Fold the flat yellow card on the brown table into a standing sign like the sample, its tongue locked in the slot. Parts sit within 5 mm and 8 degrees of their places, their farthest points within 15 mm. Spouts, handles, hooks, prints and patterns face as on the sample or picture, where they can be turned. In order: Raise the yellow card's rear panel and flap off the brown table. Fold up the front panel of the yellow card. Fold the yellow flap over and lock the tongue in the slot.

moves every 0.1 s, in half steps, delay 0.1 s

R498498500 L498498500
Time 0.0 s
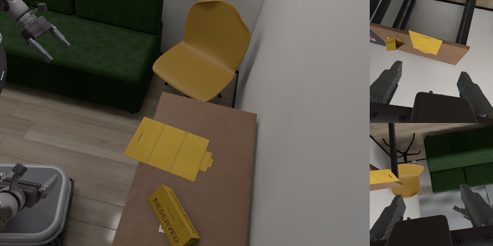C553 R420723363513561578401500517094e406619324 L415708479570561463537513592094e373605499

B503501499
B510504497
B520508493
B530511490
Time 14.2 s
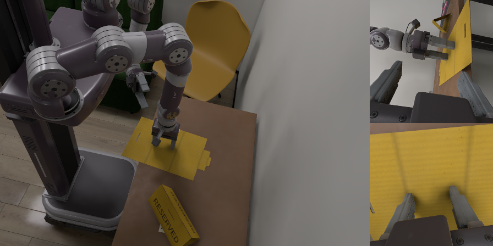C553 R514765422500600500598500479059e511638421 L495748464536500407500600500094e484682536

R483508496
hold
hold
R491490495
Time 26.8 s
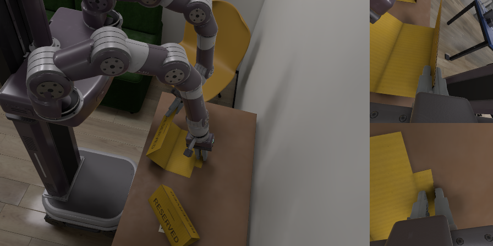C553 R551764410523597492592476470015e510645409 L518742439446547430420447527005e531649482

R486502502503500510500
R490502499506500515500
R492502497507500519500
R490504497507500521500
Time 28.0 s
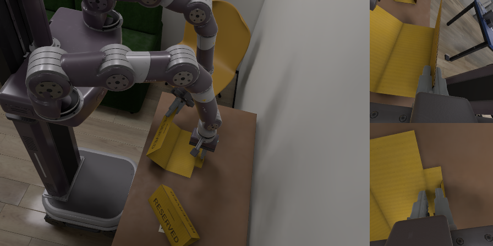C553 R549761410500600500595500469015e516642406 L518742439446546429419447527005e531649482

R544488484496500488500
R536492487497500490500 L494508501
R523494491 L486522502
R509488495500500500500 L480538505
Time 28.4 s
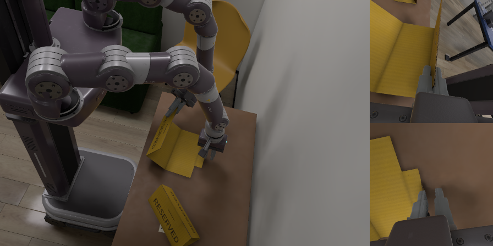C553 R558758407507600497595492469015e516642405 L518743439446546429419447527005e531649482

R498476500503500504500 L479548505
R486466504503500508500 L484548504
R475462508504500512500 L490540501
R475472508503500510500 L494526501
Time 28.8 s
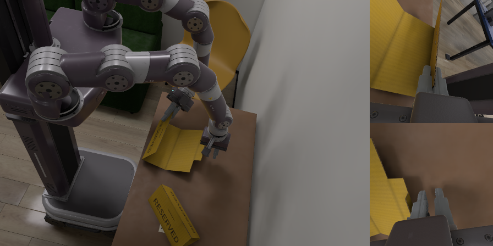C553 R558754407505600498595495469015e516639404 L514752440446546429420447527005e531659483

R486486504503500506500
R496496501
hold
R498500500500500500506
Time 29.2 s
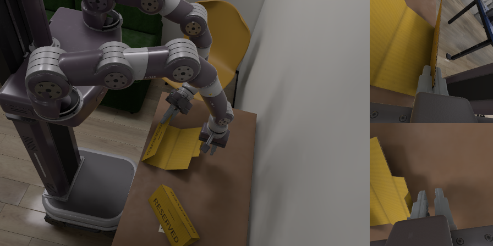C553 R555750408500600500595500469015e515636404 L514755440446546429419447527005e530662483

R488494504
R471484508
R457470512
R448456516
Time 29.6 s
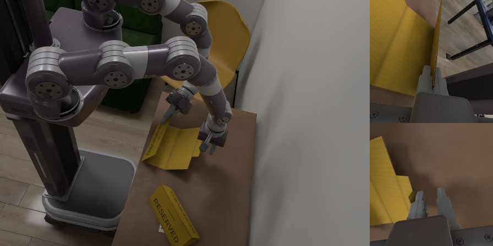C553 R553749409500600500595500469021e515633405 L514755440446546429420447527005e530662483

R436456519
R432460522498500502500
R433466524
R428474522
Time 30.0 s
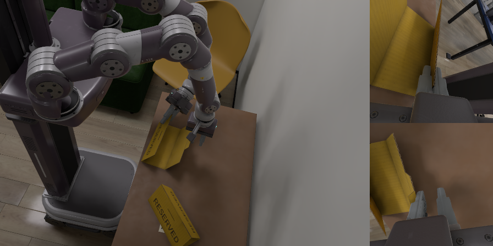C553 R541740413501600500595499469021e511620408 L514755440446546429420447527005e530662483

R426486523
R424498523
R426508523
R429518524
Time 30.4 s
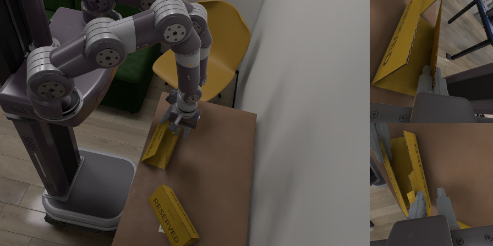C553 R526737417500600500595500469021e506613413 L514755440446546429420447527005e530662483

R438524521
R452526515
R469526508
R482524503
